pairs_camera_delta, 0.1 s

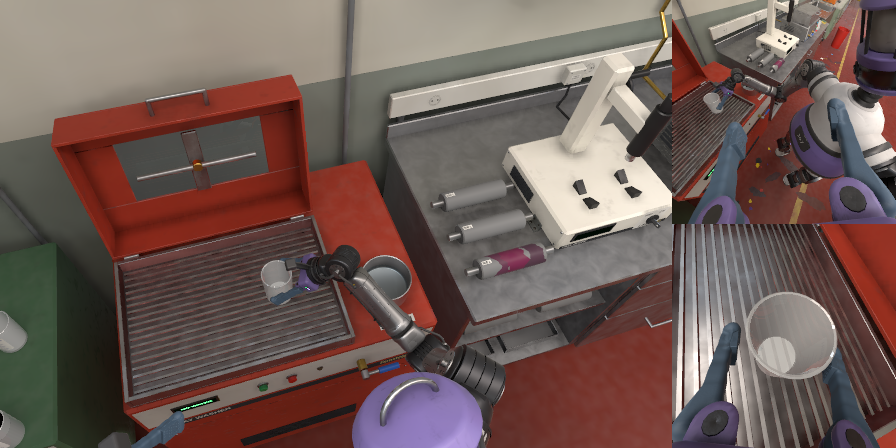R -144 149 1353, -77 27 58, 14 -82 56, 100. L -180 290 672, 69 -18 70, 72 26 -64, 100. Camera 1314, 2 -56 -83

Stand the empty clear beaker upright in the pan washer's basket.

R: position x=+33 y=-12 z=-26 rotation rx=+0.0 ry=+0.0 rz=-0.1 | L: position x=+0 y=+0 z=+0
